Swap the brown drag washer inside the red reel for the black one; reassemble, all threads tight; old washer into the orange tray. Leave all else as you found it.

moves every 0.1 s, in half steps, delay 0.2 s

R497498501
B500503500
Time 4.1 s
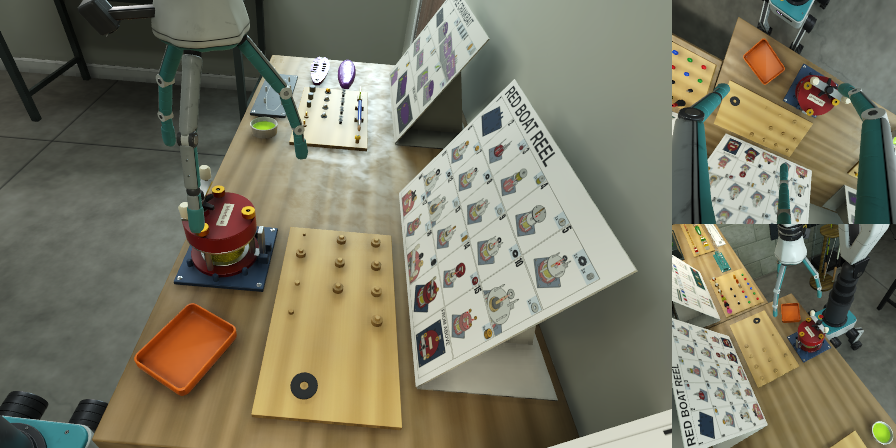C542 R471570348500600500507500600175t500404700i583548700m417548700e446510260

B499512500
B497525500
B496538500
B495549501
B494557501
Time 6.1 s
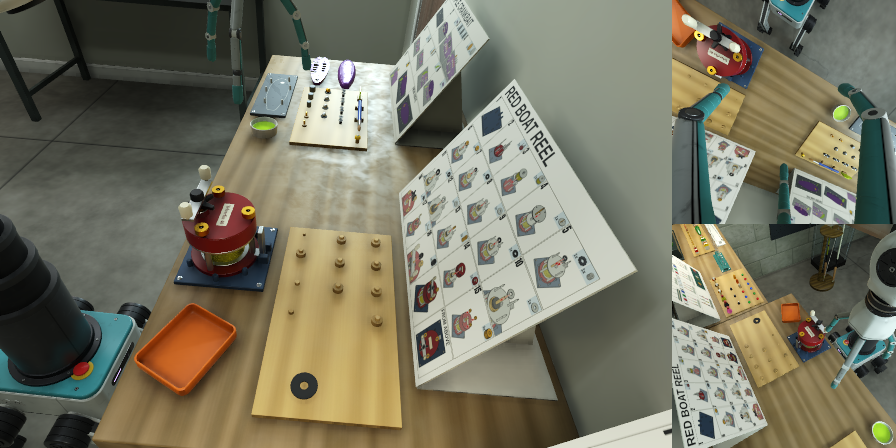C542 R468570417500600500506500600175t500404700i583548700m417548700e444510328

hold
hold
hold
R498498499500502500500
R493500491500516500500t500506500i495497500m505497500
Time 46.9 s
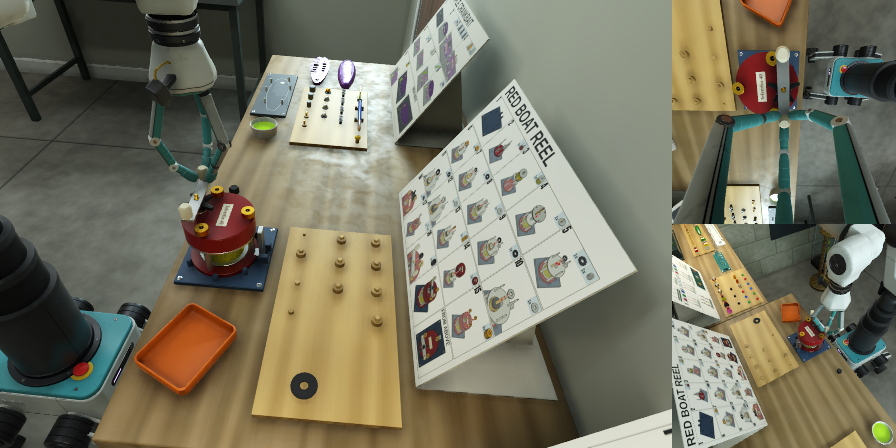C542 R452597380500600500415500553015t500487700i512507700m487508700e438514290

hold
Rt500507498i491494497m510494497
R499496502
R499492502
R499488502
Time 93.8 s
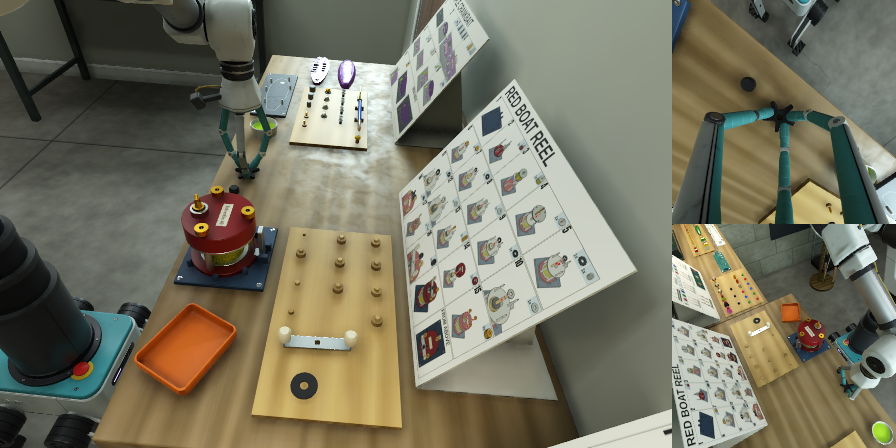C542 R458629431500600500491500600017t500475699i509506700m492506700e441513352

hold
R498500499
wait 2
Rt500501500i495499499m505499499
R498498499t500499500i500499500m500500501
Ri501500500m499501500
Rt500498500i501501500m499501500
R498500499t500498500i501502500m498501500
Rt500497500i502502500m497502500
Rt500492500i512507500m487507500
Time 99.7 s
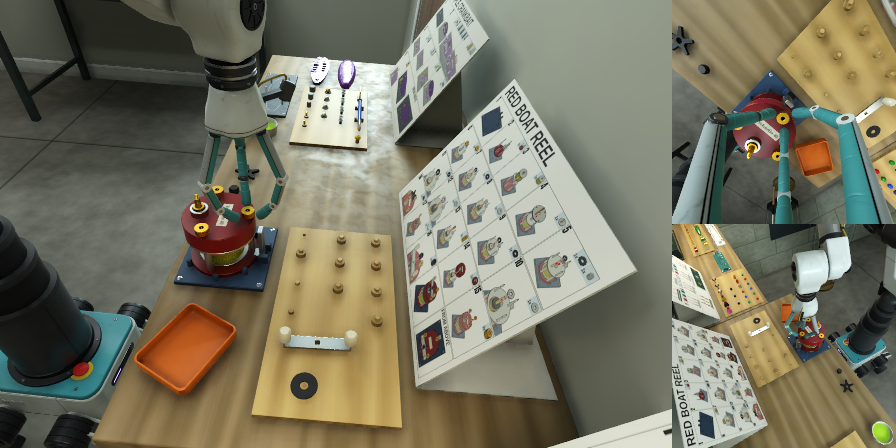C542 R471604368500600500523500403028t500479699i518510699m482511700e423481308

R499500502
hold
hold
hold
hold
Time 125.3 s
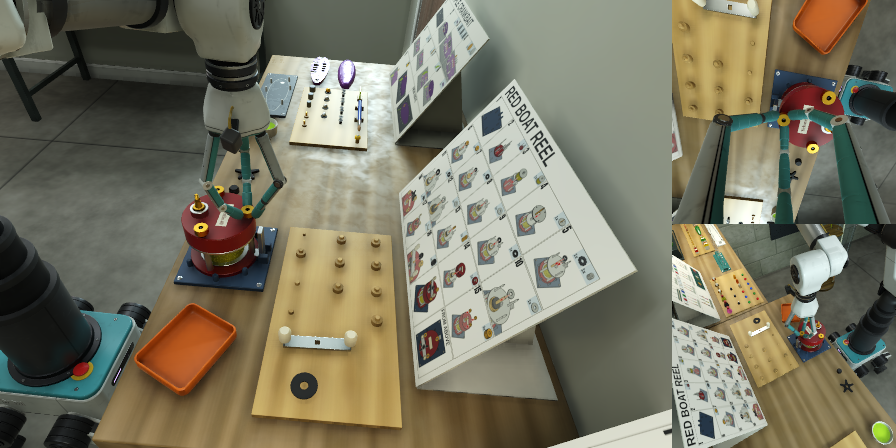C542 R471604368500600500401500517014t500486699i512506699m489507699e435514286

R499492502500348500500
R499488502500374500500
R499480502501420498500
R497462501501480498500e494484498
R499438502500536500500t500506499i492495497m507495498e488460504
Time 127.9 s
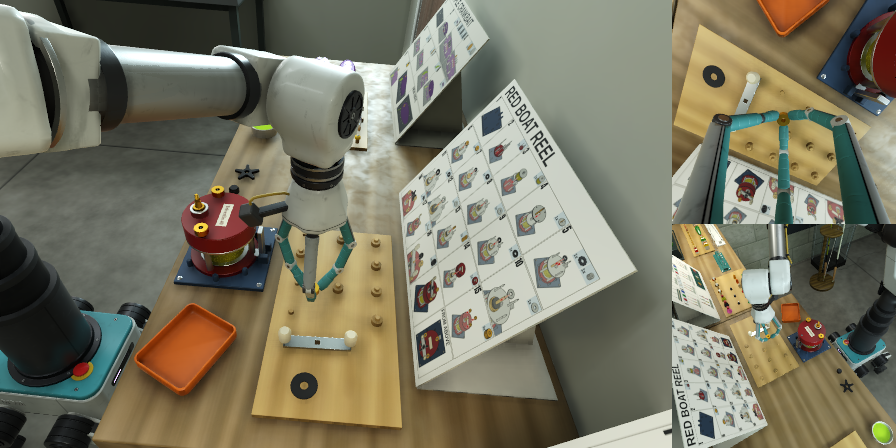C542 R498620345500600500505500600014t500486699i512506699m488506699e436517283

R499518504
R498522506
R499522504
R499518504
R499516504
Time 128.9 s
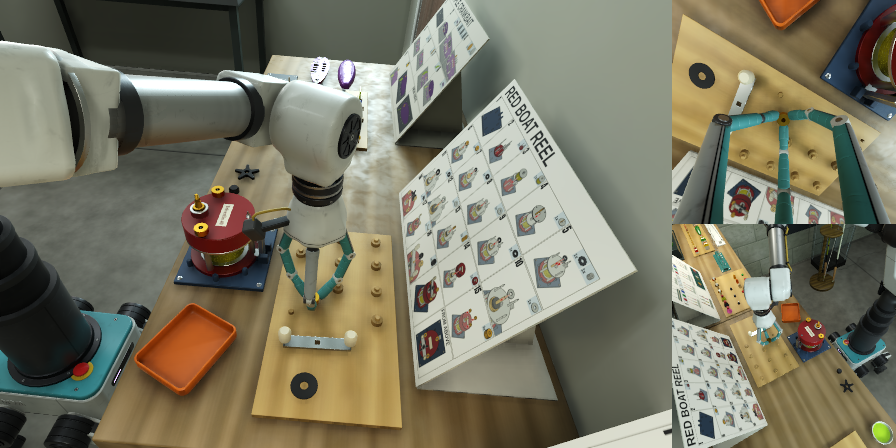C542 R498626345500600500505500600014t500486699i512506699m488506699e437521284

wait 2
Rt500504499i496497498m504497498
Rt500499500i500500501m500500501
Ri501500500m499500500
Rt500498500i501501500m499501500
Rt500498500i502501499m498501499
Rt500497500i502501500m498501500
Ri504502500m496502500
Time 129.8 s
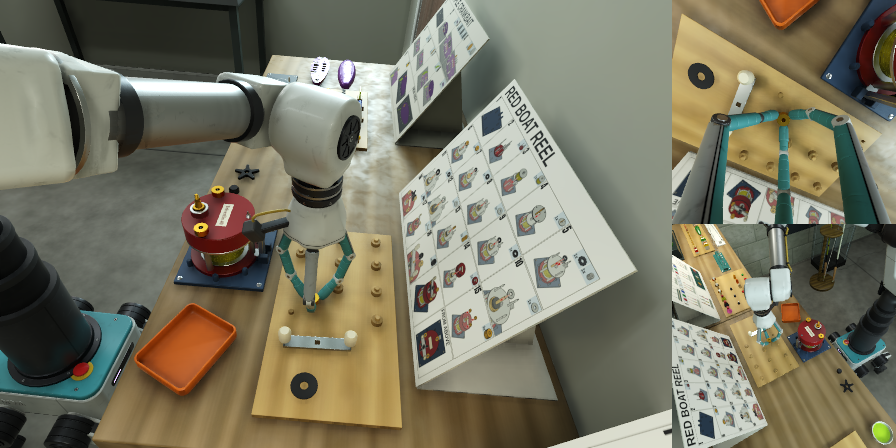C542 R498626345500600500505500600018t500483699i513507699m487507699e437521284

Rt500498500m497502500
Ri503502500
Rm499501500
R499494502t500499500
R499490502
R499482502
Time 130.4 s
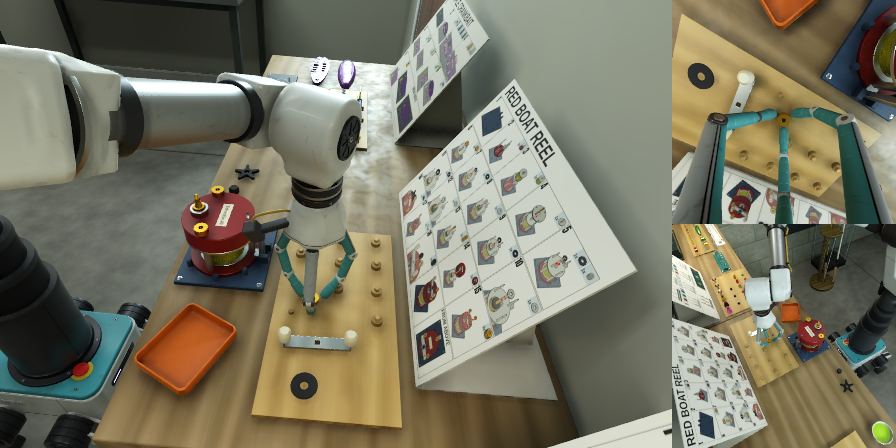C542 R498626345500600500505500600027t500480699i518510699m483510699e437521284

R497476501
R497460501498516499500e495478502
R497438503500546500500e488462504
R496410505500582500500e486444510
R493384508500612500500e477428510
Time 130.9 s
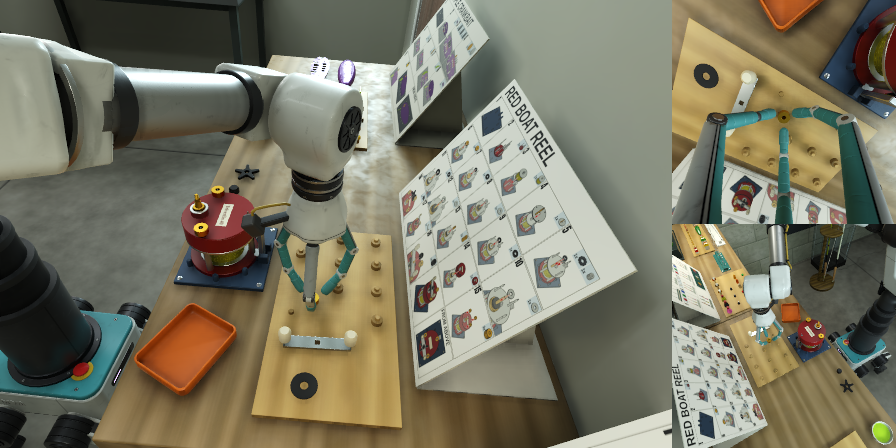C542 R498623345500600500507500600028t500479699i518510699m482510699e436520284

R481374516500628500500e471418515
R464376531500636500500e466410521
R441394548500638500500e464410527
R422420564499640502500e462410537
R409448576499640502500e462412548
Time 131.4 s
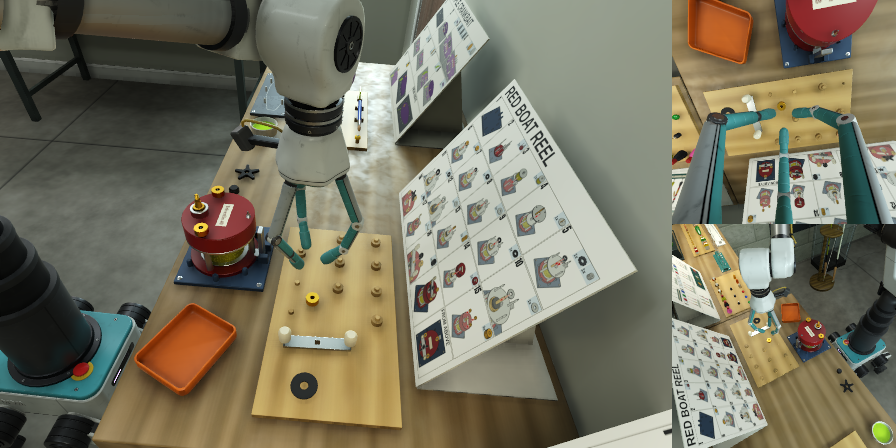C542 R496601347501600500573499568028t500479699i518510699m482510699e431504286

R400470584499640502500e463416559
R395486589500640500500e460416570
R393494590500640500500e456416582
R394498586502640501500e458426582
R397502585502636501500e463440576
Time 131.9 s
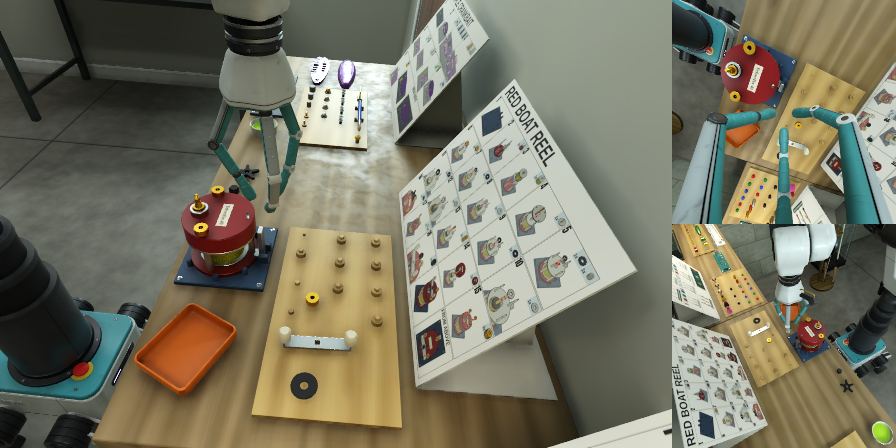C542 R478590362500600500597499475028t500479699i518510699m482510699e423484297

R413508570502618501500e472460562
R438516551502590501500e491484541
R463518531502560501500e502500518
R482512514
hold
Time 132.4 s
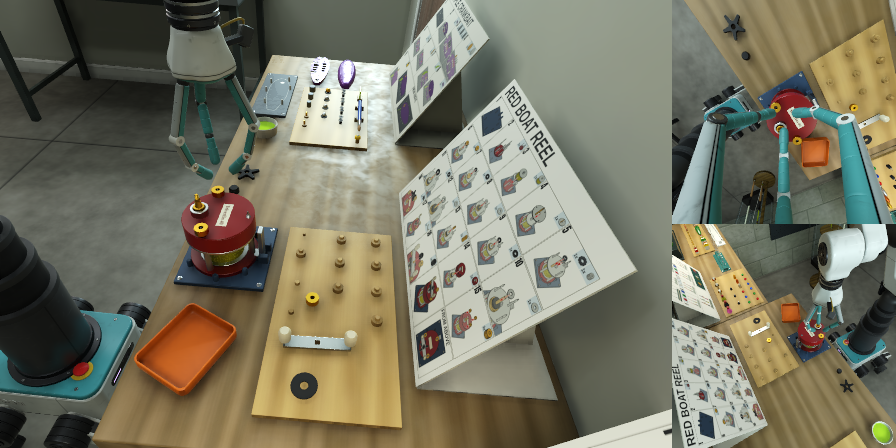C542 R459592378501600500540499409028t500479699i518510699m482510699e415472313

hold
hold
hold
hold
hold
hold
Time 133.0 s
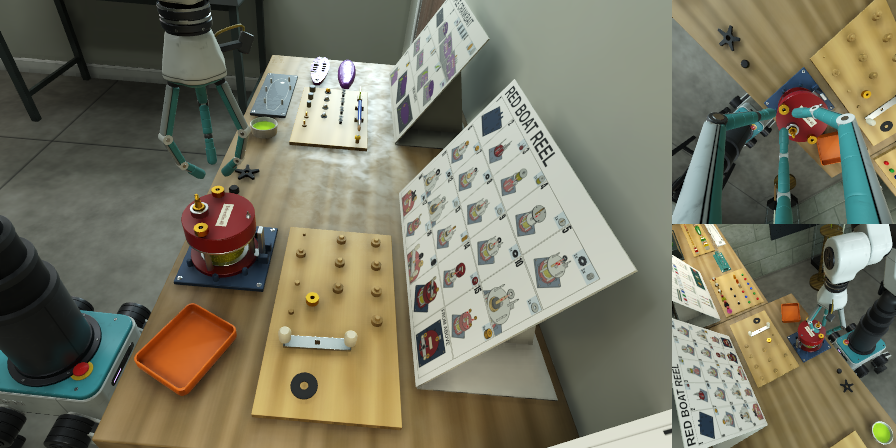C542 R457593380500600500528500404028t500479699i518510699m482510699e415472314

hold
R499516502498502499500
R499534502498504499500
R499550502
R499552504500504500500
R497542501
R497528501
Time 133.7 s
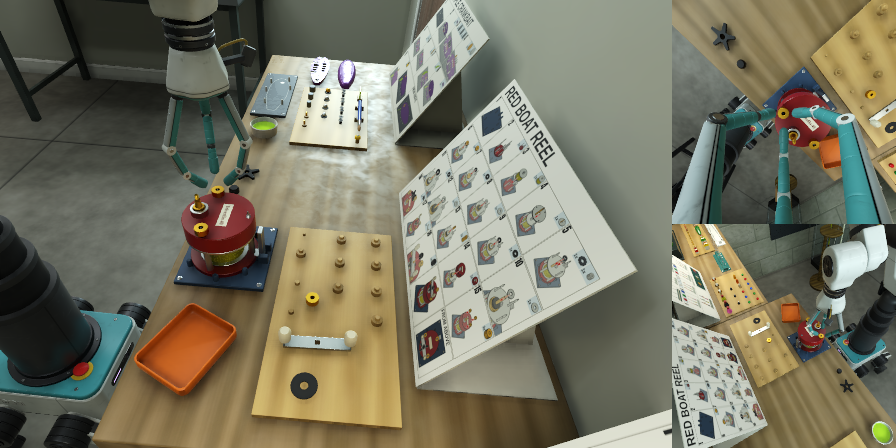C542 R457599380500600500526499403028t500479699i518510699m482510699e417473316

R499516502
R499508504
hold
hold
hold
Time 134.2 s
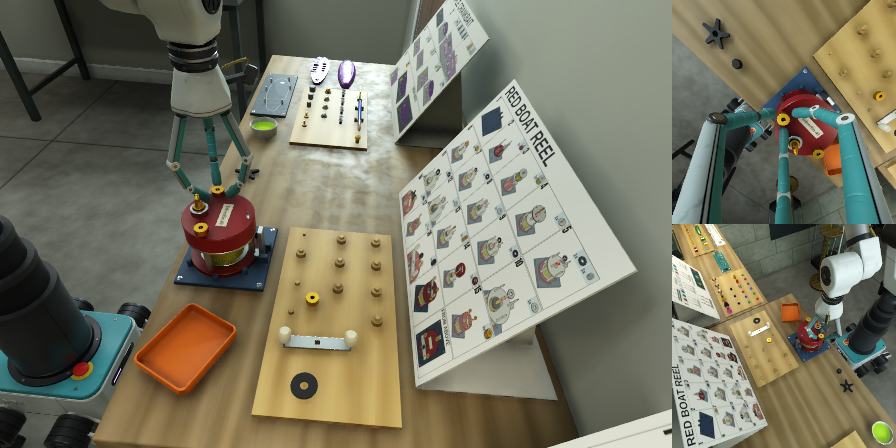C542 R457604380500600500525500403028t500479699i518510699m482510699e420475318

Rt500501500i498499500m502499500
Rt500504500i496498500m504498500
Ri496498500
Rt500504500i496498500m504498500
Rt500504500i496498500m504498500
Ri496498500
Rt500499500i500499500m499500500
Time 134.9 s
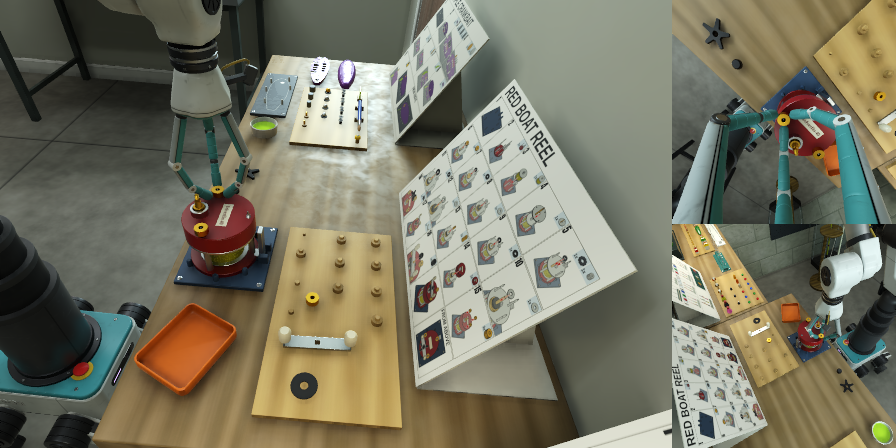C542 R457605380500600500525500403019t500483699i514508699m486508699e420475318

Rt500503499i495497498m505497498
Rt500509497i489493495m512493495
Ri489494496m511494496
R497498501500492500500
R497498501500450500500t500507498m509494497e517520477
R497498501500402500500
R497498501500366500500i491493496e539552442
R497498501500352500500
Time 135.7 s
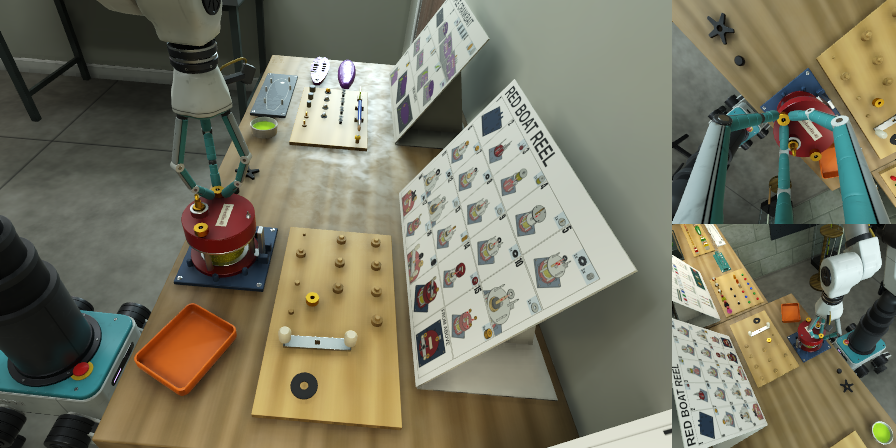C542 R457605380500600500547500412014t500486699i511508699m488506699e422477315

R497500501500348500500t500509497i491490496m513497495e537558448
R497498501500346500500t500508497i492491496m512496495
R497498501500346500500t500509497i490490495m513494495e532558456
R497498501500346500500t500510497i487490494m513492495
R497498501500348500500i486489494e526554465
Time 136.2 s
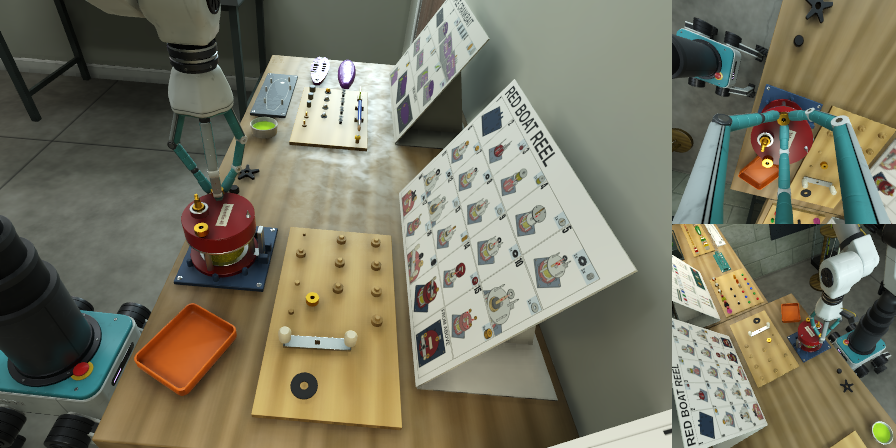C542 R457604380500600500599500489014t500486698i511507699m489507699e428487306

R497498501500348500500t500510497
R497498501498346499500e521548474
R498498499498346499500
R498498499498346499500e517544483
R498498499499348502500
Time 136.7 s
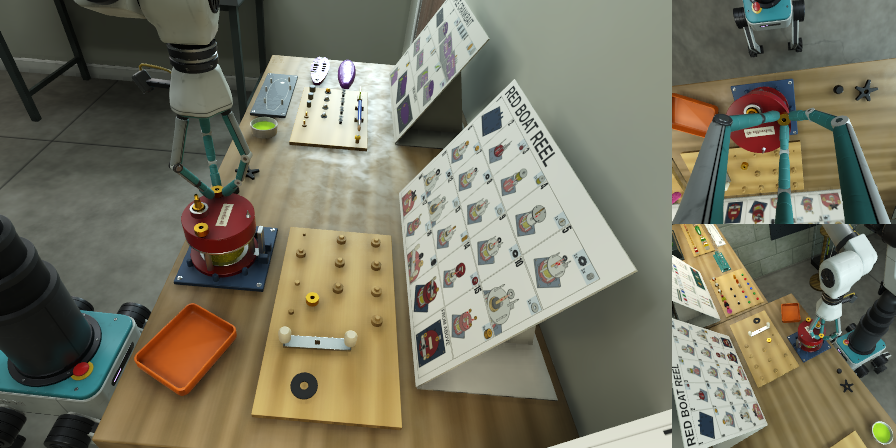C542 R457604380500600500554500584014t500486698i511507699m489507699e433498298

R498498499499346502500e513540482
R498498499500346500500i487487494m514491494
R498498499500346500500e511536487
R498498499498348499500
R500498500498348499500e512536492
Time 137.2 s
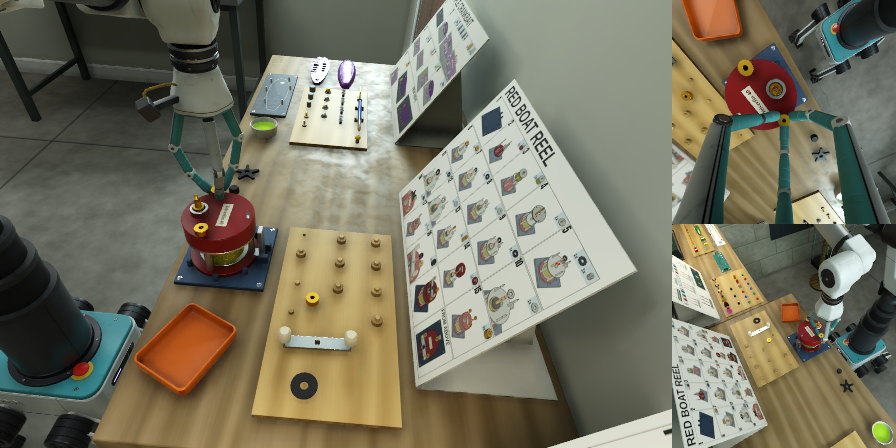C542 R457604380500600500449500586014t500487698i511508699m489507699e436507294

R500500500498346499500e511534494
R500498500500346500500
R500498500500346500500i489487495m516492494e507532492
R500500500500346500500
R500498500500354500500e505526491
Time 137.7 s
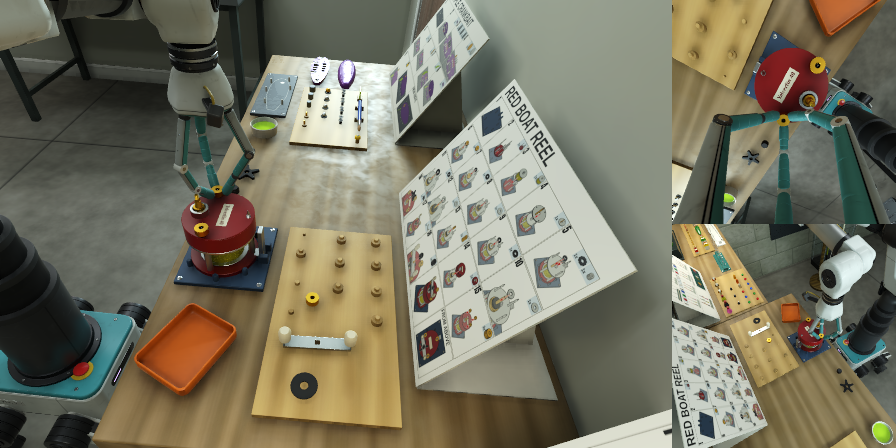C542 R457604380500600500402500482013t500486699i510507699m488506699e439515292

R500500500500396500500
R499498502500444500500
hold
hold
hold
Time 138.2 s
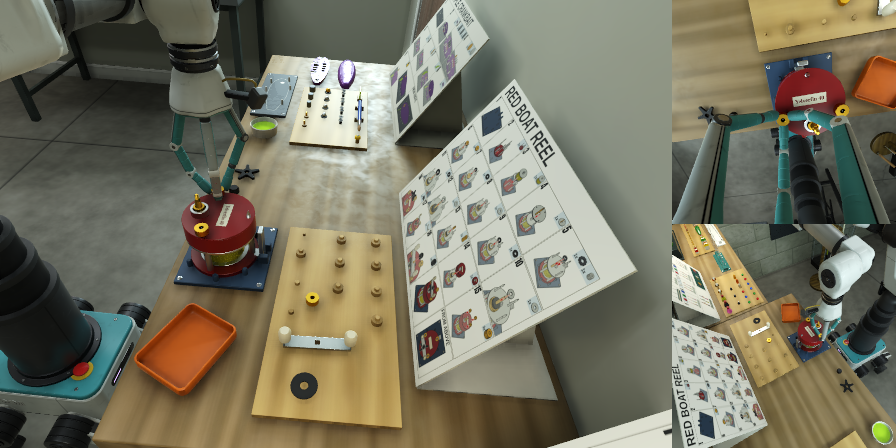C542 R457604380500600500435500424013t500485699i511506699m489506699e440519291

hold
R499500502500506500500t500506498i494494497m507496497
R499498502500518500500t500499500i499500500m500499500
R499492502500558500500i501500500m499500500
R499484502501602498500t500499500i501501500m499501500e491476501
R499482502499634497500t500498500i502501500m499501500e489464502
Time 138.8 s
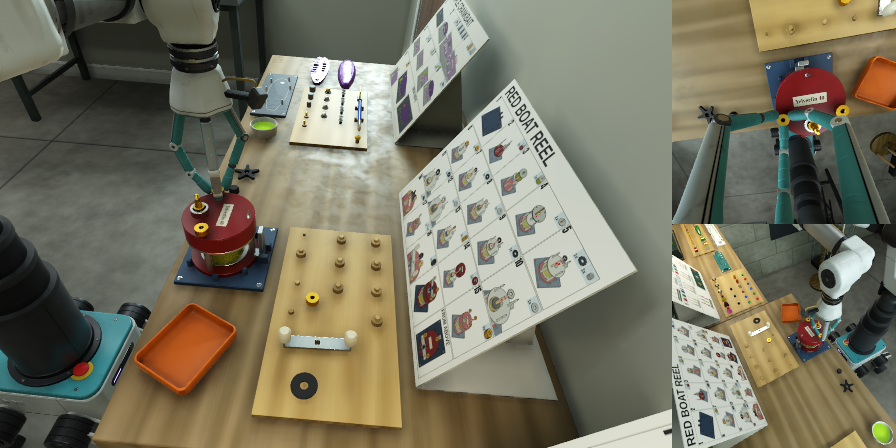C542 R457604380500600500433500426015t500485699i511506699m488507699e440519291

R497482501498646499500t500498500i502501500m499500500e489462506
R497490503500650500500t500499500i502501500e487460506
R497496501500652500500i503502500m497501500e489466506
R499496504500652500500t500499500
R497496503500652500500m498501500e488466508
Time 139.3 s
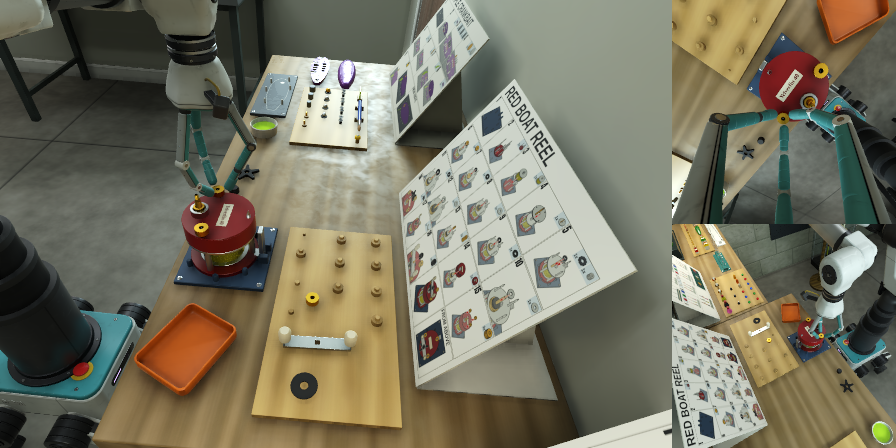C542 R457602380500600500400500504021t500482699i514508699m486508699e438512292

R499498504500652500500
R499498502500652500500e484458513
R497498501500652500500
R497496501500652500500e482456514
R497498501500652500500
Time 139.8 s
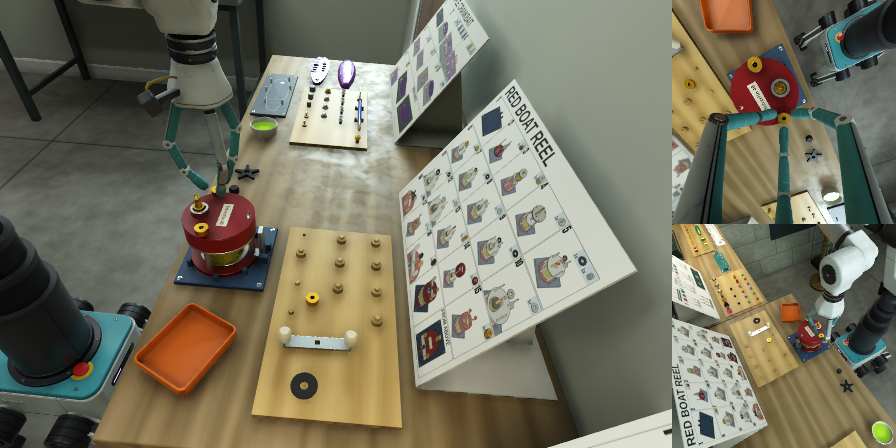C542 R457602380500600500458500591025t500481699i516509700m484509700e435504295

R499498502500652500500e481456521
R499498504500652500500
R499498502500652500500e477452527
R497498501500652500500
R497498501500652500500e472448534
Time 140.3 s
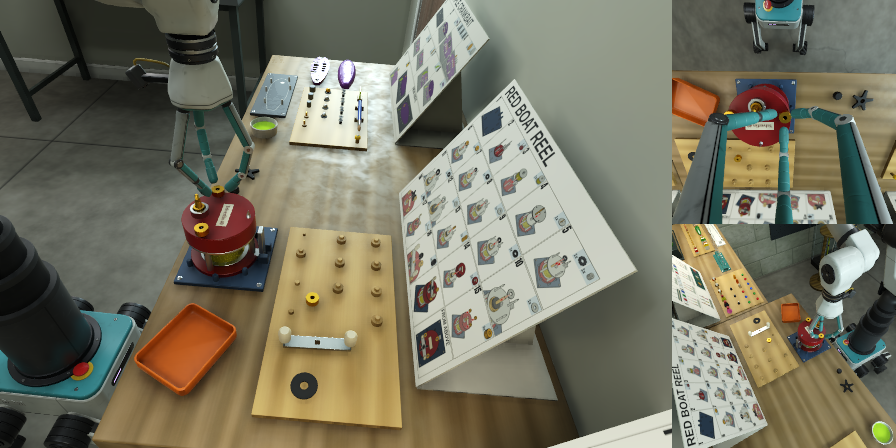C542 R457602380500600500570500572025t500481699i516509700m484509700e431493300

R497498501500652500500
R497498503500652500500e468446545
R499498504498652499500
R499498502498652499500
R499500502498652499500e461448562
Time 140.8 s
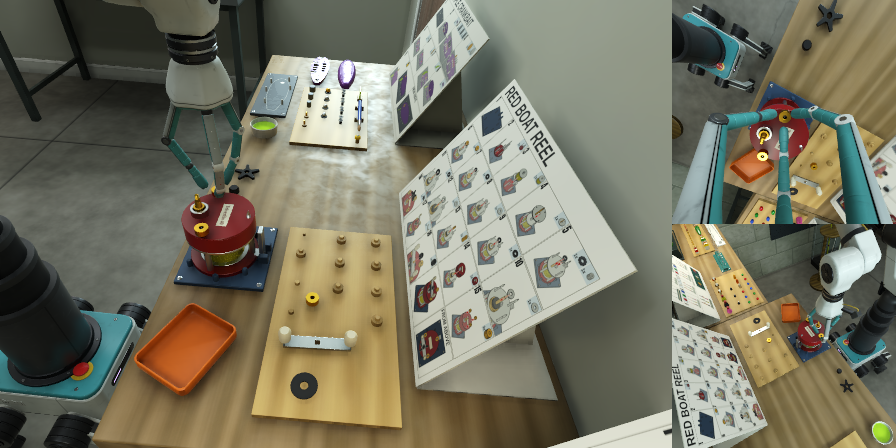C542 R457602380500600500598500481025t500481699i516509700m484509700e426484307

R497504501501644498500
R499510502501604498500
R497514501
R499512502500520500500
hold
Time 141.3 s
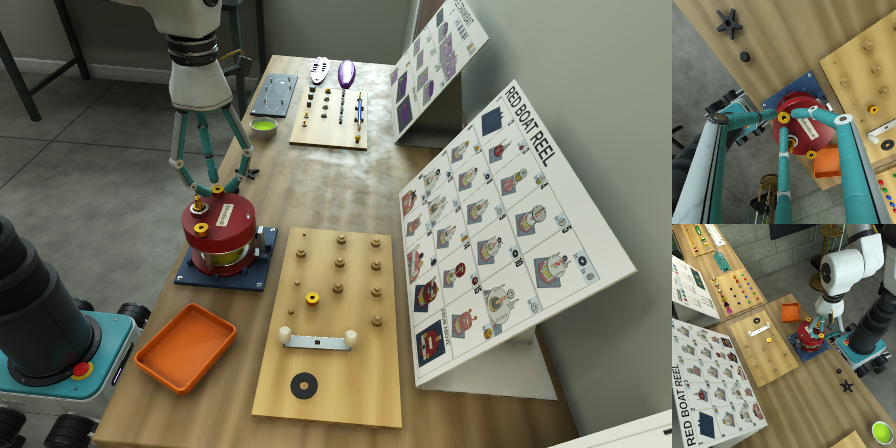C542 R457603380500600500530500405025t500481699i516509700m484509700e418473320

hold
R497498501
hold
hold
hold
Rt500502500i498499500m503499500
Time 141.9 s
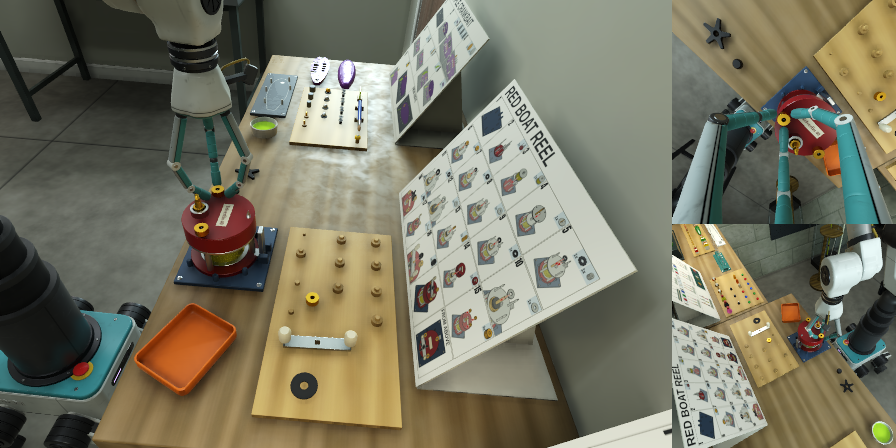C542 R457604380500600500526500403025t500481699i516509700m484509700e418473321

Rt500504500i496498500m504498500
Ri496498500m504498500
Rt500504500i496497500m504497500
Rt500499500i495497500m504497500
Ri500500499m505497500
Rt500504499i495497498m505498498
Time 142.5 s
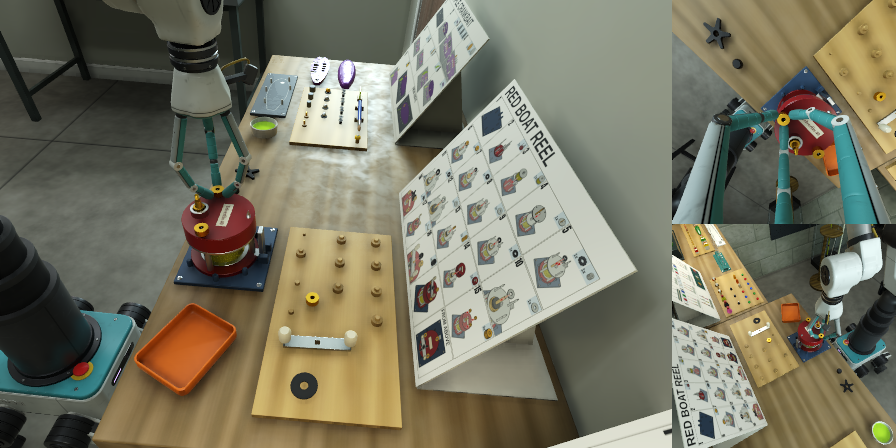C542 R457604380500600500526500403017t500484699i513507700m488507700e418473321

Rt500509498i490494496m509495496
R499500504500492500500t500507498i492495497m507496496
R499498504500452500500e517516479
R497498503500404500500
R497498501500366500500t500504499
R497498501500352500500i493494497e543558433
R499498502500348500500
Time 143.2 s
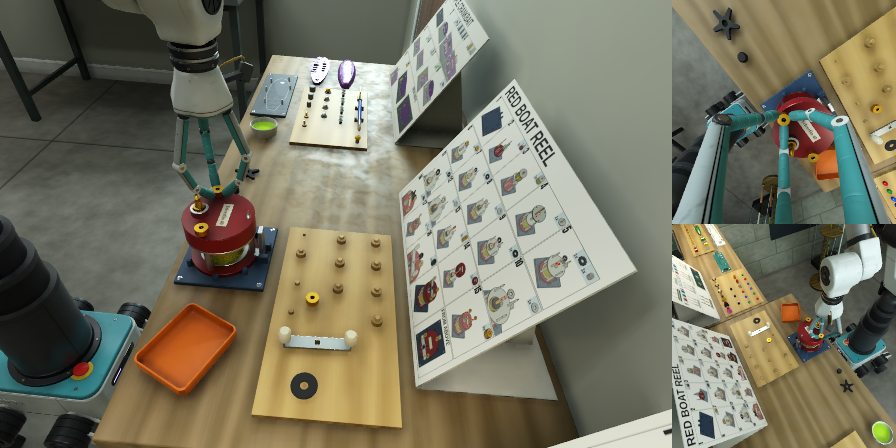C542 R457604380500600500546500411015t500485699i512508699m489506699e420475318

R497498501500346500500t500506498i492493497m508495497e536558445
R497498501500346500500t500507498i491493496m509495497
R497498501500346500500i490492496m511494497e530556454
R497498501500348500500t500507498
R497498501500348500500m510494496e524552464
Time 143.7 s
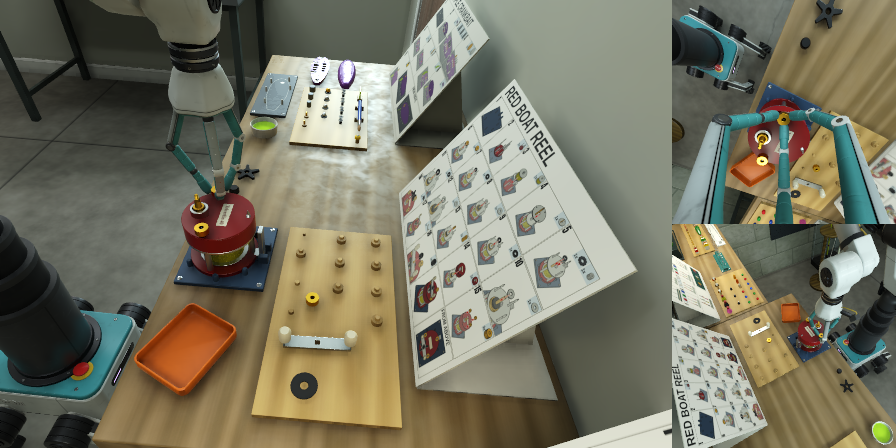C542 R457604380500600500600500500015t500485699i512508699m489506699e428487306

R497498501500346500500
R497498501500346500500e520548471
R498500499500346500500
R498500499498348499500e516542480
R498500499498346499500
